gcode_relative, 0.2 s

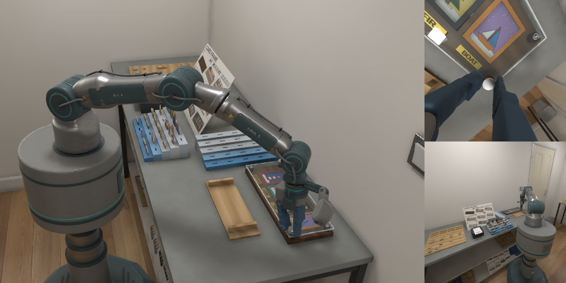R 697 -404 49, 9 -11 -99, 62 -77 14, 24. Base. Camera 278 -1373 974, 13 84 -52, 99 -14 3

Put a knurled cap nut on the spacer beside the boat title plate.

G91 G1 X0.5 Y-0.9 Z0.1 A0.1 B0.1 C-0.1 S39.3
